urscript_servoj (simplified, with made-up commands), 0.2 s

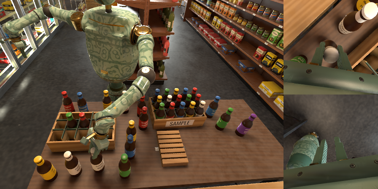R joints 74 101 -88 84 122 -88 29, 265 -665 261, -1 1 -100, -35 -94 0, 20. L joints 78 32 -92 52 104 -59 9, 654 278 184, 36 -17 -92, -43 -90 0, 29. Torso joints 436. Base. Camera 906 602 898, -70 -27 -66, -42 91 6
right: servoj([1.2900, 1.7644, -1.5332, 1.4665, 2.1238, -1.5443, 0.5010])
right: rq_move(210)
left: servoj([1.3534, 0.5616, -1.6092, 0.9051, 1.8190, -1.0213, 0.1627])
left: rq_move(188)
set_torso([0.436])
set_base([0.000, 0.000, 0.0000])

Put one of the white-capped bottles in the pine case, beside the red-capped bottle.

right: servoj([1.2900, 1.7656, -1.5344, 1.4669, 2.1235, -1.5422, 0.4995])
left: servoj([1.4218, 0.6170, -1.5723, 0.9940, 1.8727, -1.1303, 0.1375])
left: rq_move(255)
set_base([0.000, 0.000, -0.0004])
